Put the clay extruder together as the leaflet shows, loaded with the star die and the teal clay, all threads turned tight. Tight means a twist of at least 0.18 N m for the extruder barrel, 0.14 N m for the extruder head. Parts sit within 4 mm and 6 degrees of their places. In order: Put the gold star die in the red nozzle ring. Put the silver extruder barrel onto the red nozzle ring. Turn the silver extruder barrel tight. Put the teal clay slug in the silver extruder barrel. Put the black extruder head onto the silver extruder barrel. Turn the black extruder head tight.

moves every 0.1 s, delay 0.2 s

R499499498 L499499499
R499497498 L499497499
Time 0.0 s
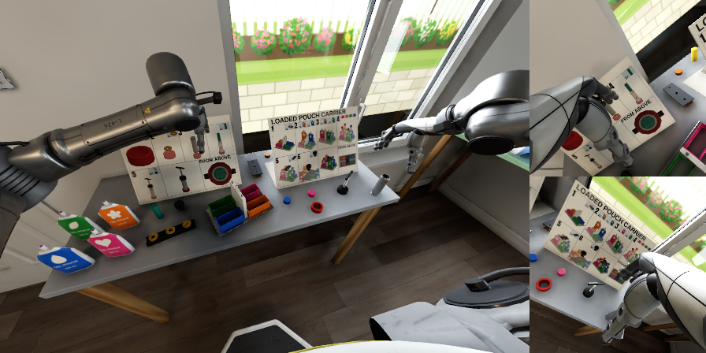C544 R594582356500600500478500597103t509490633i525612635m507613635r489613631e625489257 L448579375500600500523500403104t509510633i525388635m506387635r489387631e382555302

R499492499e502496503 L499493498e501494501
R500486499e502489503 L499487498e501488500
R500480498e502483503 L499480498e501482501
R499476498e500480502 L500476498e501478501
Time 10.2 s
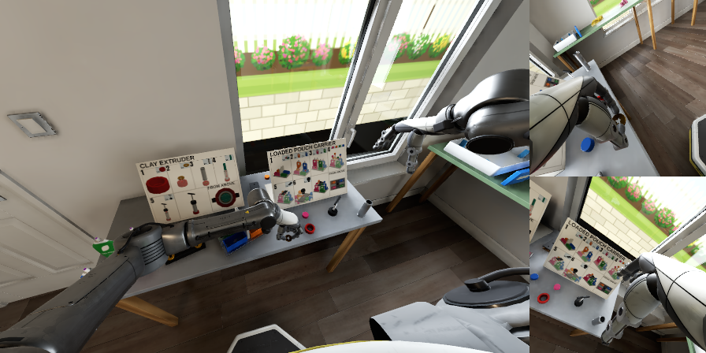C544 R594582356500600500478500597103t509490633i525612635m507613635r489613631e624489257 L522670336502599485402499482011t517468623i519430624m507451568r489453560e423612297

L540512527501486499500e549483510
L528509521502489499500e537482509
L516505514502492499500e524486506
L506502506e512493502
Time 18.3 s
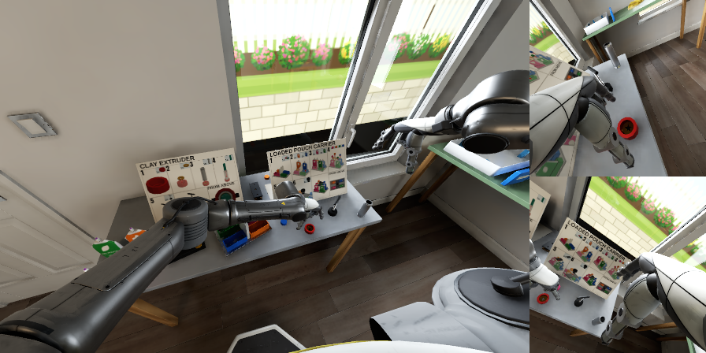C544 R594583356500600500479500598103t509491633i526611635m507612635r489544572e637507255 L548672355510598484413500451071t509509633i517390635m507453580r489456571e448596308

R495538523500519500500t502510500i500491499m500490500 L491502499488475489500t502491500i500510500e480527486
R496542524500520500500t502509500i500491500m500489500 L490503498489473487500t502491500i500505500e478540477
R496543524501520499500t502510500i500490500m500489500 L489504497490472486500t501496500i500505500
R497544524501520499500t502511500i500489500m500489500 L488505496491472485500t501497500
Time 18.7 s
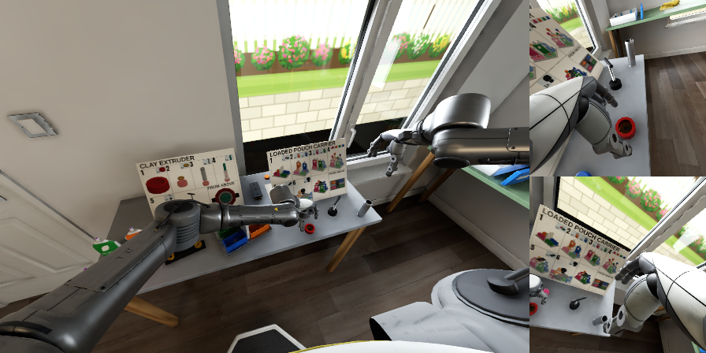C544 R592596364499600499501501600078t511504634i526598636m506600635r489544572e640518268 L546672355526593475430500428049t511495634i516406635m507453580r489456571e441600306

R498544523501518499500t502510500i500489500m500489500 L487506496492473482500t501497500i500503500
R500545521501515499500t500499500i500498500m500497500 L486507497493475481500
R504543518501509499500t500508499i500496499m500496499r500500499e493538525 L486507498495477480500t500501500i500501500
R508540513t500499500i500498500m500499500r501500500e496527515 L488507498497480480500t500497500i500507500m500500499r500500499
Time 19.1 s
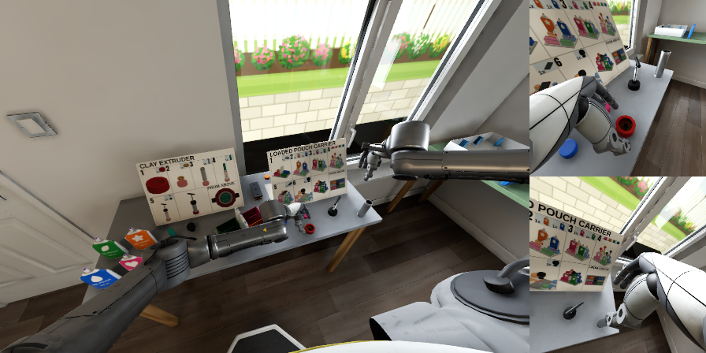C544 R592615375499600499529501596052t513517634i526585636m506586635r489544572e641538285 L543673354556580479465500406042t512489634i516410635m507453580r489456571e434622289

R515536505501494500500t501503500i500495500m500495500 L491507497499485484500t500502500i499500500m500500499r499500500
R523534498501484500500t500502500i500499500m500499500 L494505497500491489500i499500500m500501500r499500500
R530534491501477500500t501517497i499493499m500493498r499500498 L497503498500495495500t500499500i500496500m500500501r500500501
R534533487501473500500t500500501i500499500m500499500r499500500 Lt500498500
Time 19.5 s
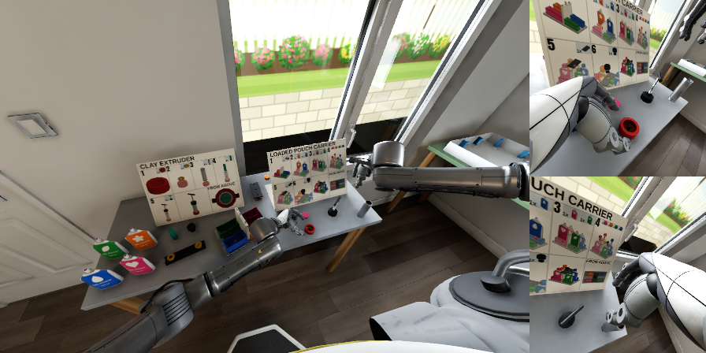C544 R594631381500600499536501593046t514520634i526582635m506583635r490544571e640551291 L540676354578563493491500400038t512488634i516414635m507453580r489456571e438638267

R534529485501472500500t500499500
R531525485501475500500t499494501
R522518489501482500500t500498500
R514510493501489500500 L499499499
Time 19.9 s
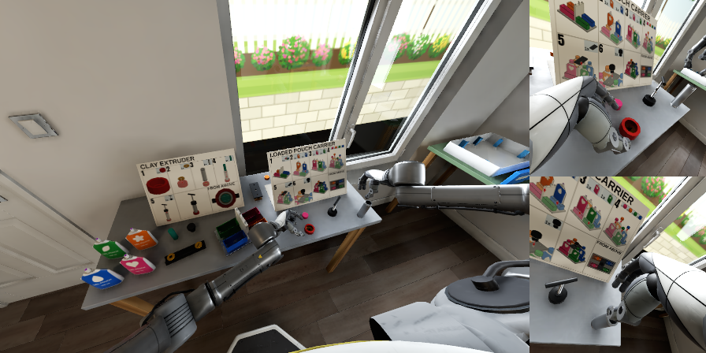C544 R609648377500600500496500600038t514524634i525578635m506579635r489543571e642550284 L538677355582557498497500400039t512487634i516411635m507453581r489456572e439640264

R506504496
R502500497500499500500
hold
hold
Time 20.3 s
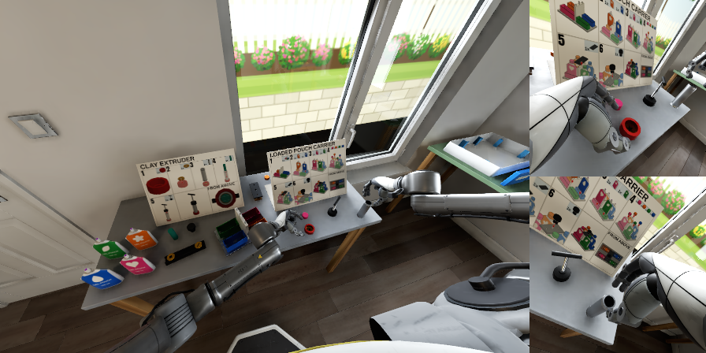C544 R616654374500600501478500597040t514522634i526579635m506579635r489544571e643551282 L538677355582557498497500400039t512487634i516411635m507453581r489456572e439640263

hold
hold
R499499498
R498498497
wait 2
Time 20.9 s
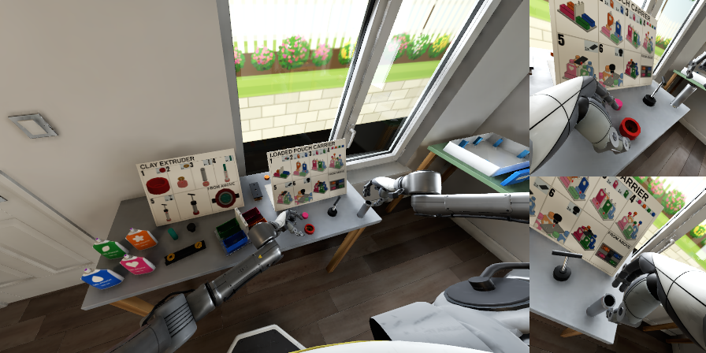C544 R616654374500600500478500597040t514522634i526579635m506579635r489544571e643550282 L538677355582558498497500400039t512487634i516411635m507453581r489456572e439640263

R499499499
hold
R499502499 L501500499
R498507499 L504502499500500499500e502501506
R498514499500500501500 L509505499e506500507
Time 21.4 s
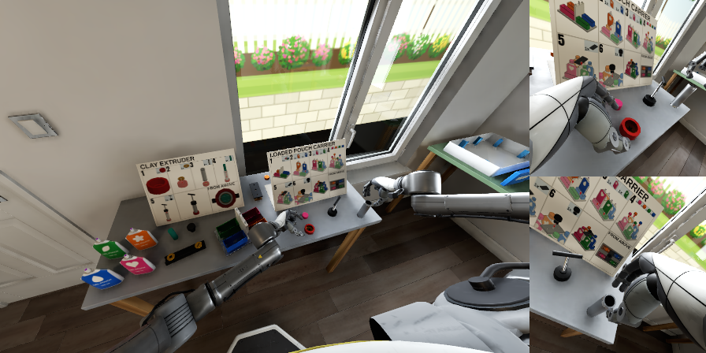C544 R616654374500600500478500597040t514522634i526579635m506579635r489544571e643550282 L539677355582558498497500400039t512487634i516411635m507453581r489456572e439640263

R499520500 L514509499e513497507
R499519500500500500500t500503500i500497500m500497500 L516510498e517495506
R499514499t501506500i500493500m500493500 L513508498
R499507498t502509500i500490500m500490500 L509506498t500499500i500503500
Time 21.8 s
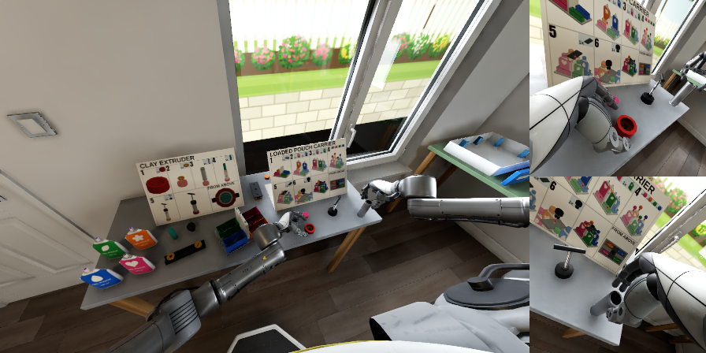C544 R615660374499600500478500597040t514522634i526579635m506579635r489544571e643555283 L544680355582557498497500400039t512487634i516411635m507453581r489456572e442639265

Rt500501500i500499500m500499500 L506504498t500498500i500505500
Rt500505499i500498499m500498499r500500499 L504502499t500498500i500505500e505497505
Rt501512497i499495498m500496498r500500497 Lt500498500i500505500e502497506
Rt502519495i499490498m500491497 Lt500498500i500505500
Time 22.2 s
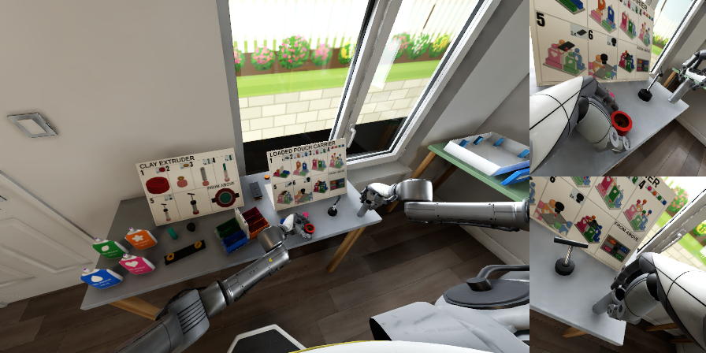C544 R615664374500600500478500597028t515528634i526572635m506573635r489544571e643559284 L547683354582557498497500400036t513486634i516414635m507453581r489456572e447639266

Rt501516496r500500497 Li500505500
Rt501515496r500500497 Lt500498500i500505500
Rt501515496m500492498r500500497 Lt501497500i500505500
Rt501515496r500500497 Lt501496500i500505500
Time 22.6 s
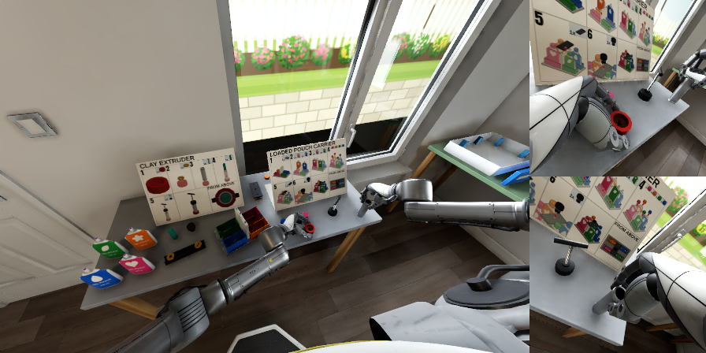C544 R615663374500600500478500597022t516532633i526570635m507571634r489544568e643559283 L548683355582557498497500400032t513484634i516420636m507453581r489456572e447638267

Rt501516496r500501497 Lt501496500i500506500
Rt501516495r500501497 Li500504499m500500499
R499496498t501516495r500501497 Lt500490499i501510498m500500497r500500498
R499491498t501516495 Lt501483497i502516496m500500496r500500497
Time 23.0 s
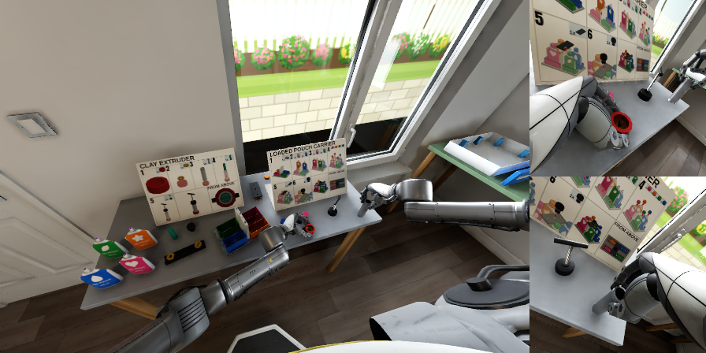C544 R615663374500600500478500597022t516532634i526570635m507571635r489544564e643559283 L548683355582557498497500400028t513482634i516424636m507453581r489456572e447638267

R497487498500497500500t501515496r500501498 Lt501480496i502518495r500500497
R494487496500492500500t501515496 Lt502479496i503520495m500500497r500500497
R489490494500484500500t501515496r500502499 Lt501480496m500500497r500500497
R484492492500477500500t501515496 Lt501480496m500500497r500500497
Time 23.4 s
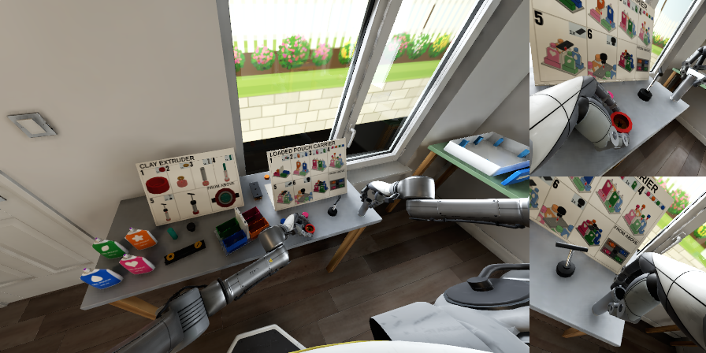C544 R614660374500600500474500597022t516532634i526570635m507571635r489545561e643556283 L548683355582557498497500400025t513480634i516425635m507453577r489456569e447638267

R482492492501472500500t501515496e488476524 Lt501480496m500500497r500500497
R481493490500468500500t501515496e486481527 Lt501480496m500500497r500499497
R480495488499465500500t501515496e486489526 Lt501480496m500500497r500499497
R479496488499464500500t501515496e486497526 Lt502480496m500500497r500499497
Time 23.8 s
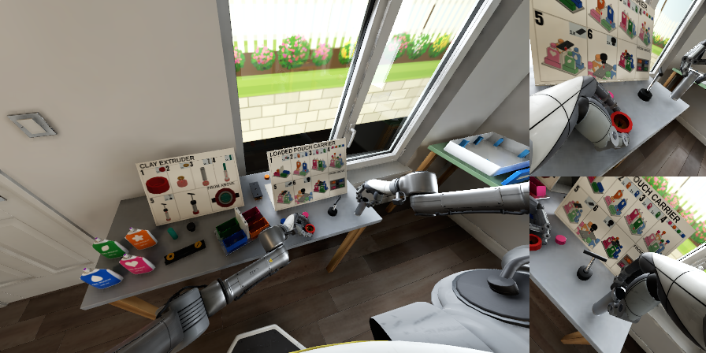C544 R608657372500600501442499581022t516532634i526570635m507571635r489547560e640547289 L548683355582557498497500400025t513480634i517425636m507453573r489456565e447638267

R480496488499464501500t501515496e486501525 Lt502480496m500500497
R480495489499464500500t501515496 Lt502480496m500499498r500499498
R480496490499464500500t501515496 Lt502480496m500499498
R481496490499464500500t501515496 Lt502480496r500498499
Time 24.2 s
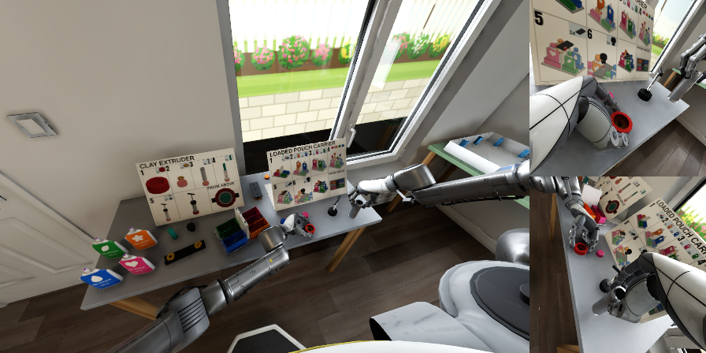C544 R599656367500600501409499540022t516532634i526570635m507571635r489547560e635544298 L548683355582557498497500400025t514480634i517425636m507453569r489455562e447638266

R481496490499463500500t501515496 Lt502480496
R482496491499464500500t501515496m499492497 Lt502480496
R483496491499464500500t501515496 Lt502480496
R483496491499464499500t501515496 Lt502480496
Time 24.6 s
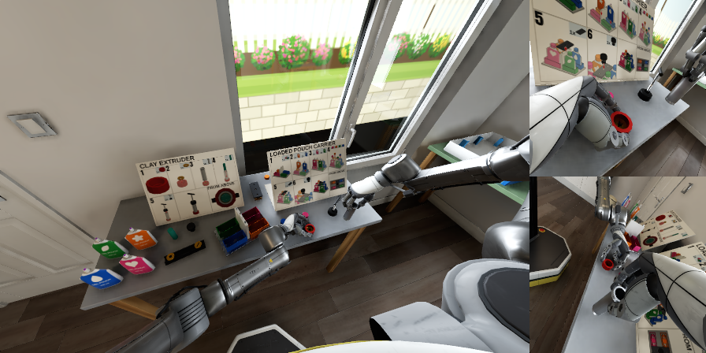C544 R592655364500600501400500494022t516532634i526570635m507571635r489547560e629545307 L548683354582557498497500400026t514480634i517425636m507452568r489453560e447638266

R483496492499464499500t501515496e475501527 Lt502480496
R483496493499464499500t501515496 Lt502480496
R483495493499464499500t501515496e477506523 Lt502480496
R483496493499463500500t501515495e479509520 Lt502480496
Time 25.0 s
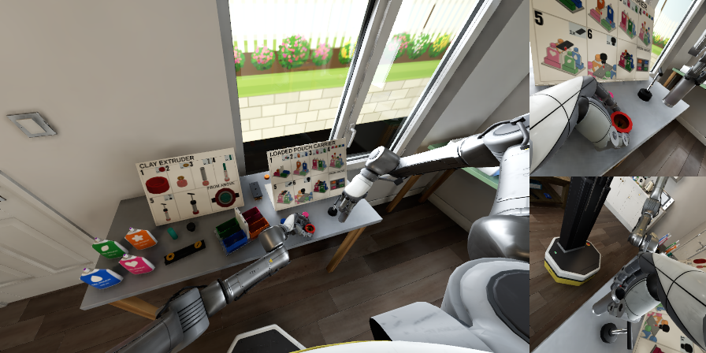C544 R585653360499600501421500438022t516532634i526570635m506571635r489547560e621545316 L548682354582557498497500400026t514480634i517425636m507452568r489453560e447638266

R483498493499464500500t501515495e476506521 Lt502480496
R481499494500464499500t500515496e474501521 Lt502480496
R479499494500464499500t500515496e470498522 Lt502480496
R477499495500464499500t500515496e468498522 Lt502480496
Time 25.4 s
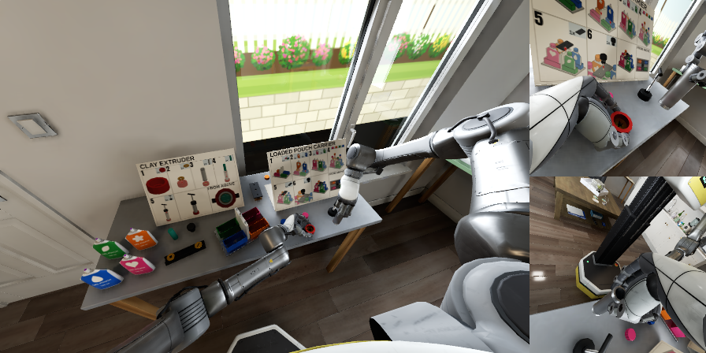C544 R578653357499600500464500407022t516532634i526570635m506571635r489547560e613547324 L548683354582557498497500400026t514480634i517425636m507452568r489453560e447638266

R476500495500464499500t500515496 Lt502480496
R474500496500464499500t500515496 Lt502480496
R473502495500464499500t500515496 Lt502480496
R471503496500464499500t500515496
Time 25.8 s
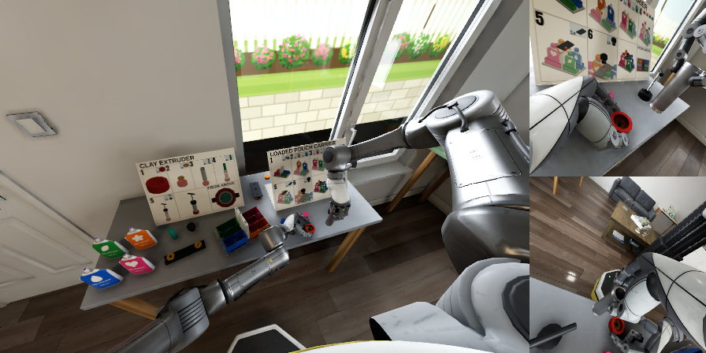C544 R569653355499600500517500402022t516532634i526570635m506571635r489547560e602544332 L548683354582557498497500400026t514480634i517425636m507452568r489453560e447638266

R470504496500464499500t500515496
R470504496500466500500t500515496
R472504497500470500500t500515496
R479503497500478500500t500515495e471499509
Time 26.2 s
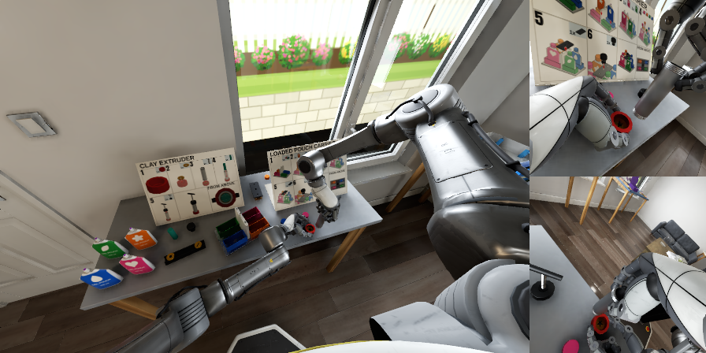C544 R557655354500600500566500425022t515532634i526570635m506571635r489547560e587544339 L548683354582557498497500400026t514480634i517425636m507452568r489453560e448638266

R487502498501486500500t500515495e482498505
Rt500515496
R498499498500499499500t500515496
Rt500515496
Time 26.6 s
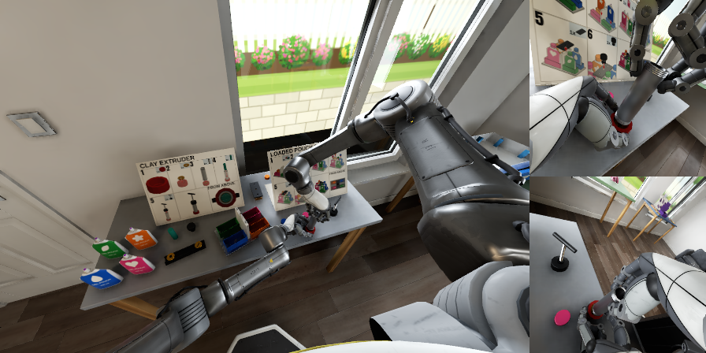C544 R550656354499600500585501447022t516532634i526570635m506571635r489547560e577542343 L549682354582557498497500400026t514480634i517425636m507452568r489453560e448638266

Rt500515496
R500499499t500515496
R500500498t500515496
R501502498t500515496
R500502499t500515496
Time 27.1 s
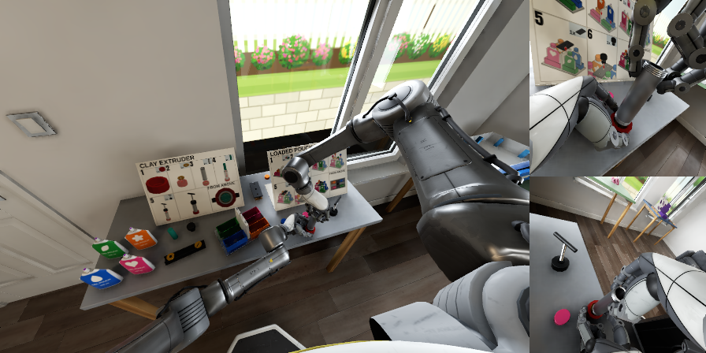C544 R549656354500600500585500447022t516532634i526570635m506571635r489547560e576543343 L548682354582557498497500400026t514480634i517425636m507452568r489453560e448638266

R500501499t499515496
R499500498t499515496
Rt499515495
Rt499515495
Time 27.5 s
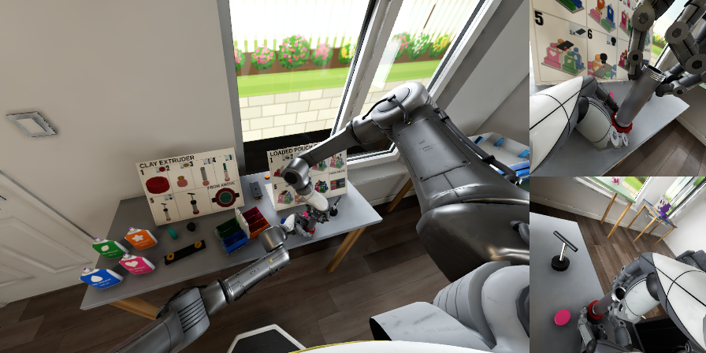C544 R550657354500600500585500447022t515532634i526570635m506571635r489547560e576544343 L548682354582557498497500400026t514480634i517425636m507452568r489453560e448638266

Rt499515495
Rt499515496m501492497
R500499500t499515496
Rt499515496
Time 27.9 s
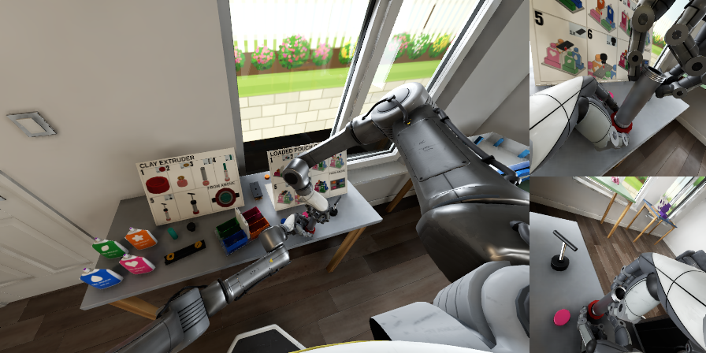C544 R550658354500600500585500447022t516532634i526570635m506571635r489547560e576544343 L548682354582557498497500400026t514480634i517425636m507452568r489453560e448638266

Rt499515496
R499498499t499515496m499492497
Rt499515495
Rt499516495
